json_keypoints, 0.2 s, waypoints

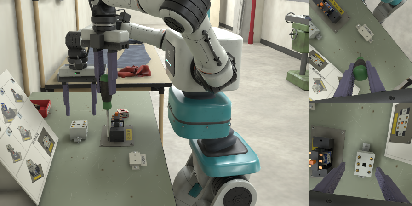R 457 -62 96, -1 0 -100, 100 -3 -1, 82. L 356 203 255, 0 1 -100, -82 58 0, 29. Base. Camera 332 1204 538, -11 -94 -31, -99 11 1
{"right": {"points": [457.7, -61.8, 216.0, 405.7, -60.8, 96.5, 507.4, -63.9, 95.6]}, "left": {"points": [356.3, 201.7, 375.1, 336.4, 216.8, 255.3, 376.2, 188.7, 255.0]}, "base": [0.0, 0.0, 0.000]}

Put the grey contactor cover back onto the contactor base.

{"right": {"points": [467.9, -61.7, 197.1, 417.2, -60.5, 77.0, 518.9, -63.5, 77.1]}, "left": {"points": [356.4, 201.6, 375.3, 340.4, 213.9, 255.4, 372.2, 191.4, 255.2]}, "base": [0.1, 0.0, 0.000]}
